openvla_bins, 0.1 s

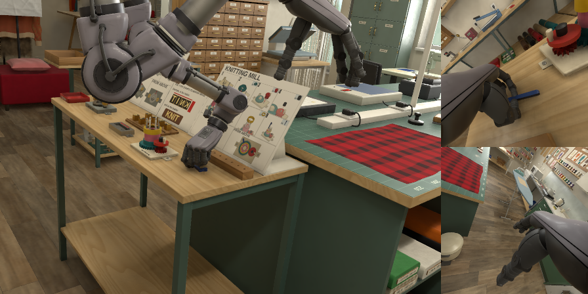R 157 -120 702, -8 94 34, 99 3 15, 96, tips 15 -12 123, 26 105 124, 5 106 125, -16 106 122, -40 102 103. L -78 66 1281, -11 94 33, 70 -17 70, 0, tips 15 -36 108, 21 -54 109, 5 -44 69, -11 -40 61, -27 -38 55. Base. Camera 496, 9 -94 -33

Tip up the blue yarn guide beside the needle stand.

128 128 128 128 128 128 255 128 128 128 128 128 128 128 128 128 128 128 128 128 128 128 128 128 128 128 128 128 0 128 128 128 128 128 128 128 128 127 128 127 127 128 127 127 128 128 128
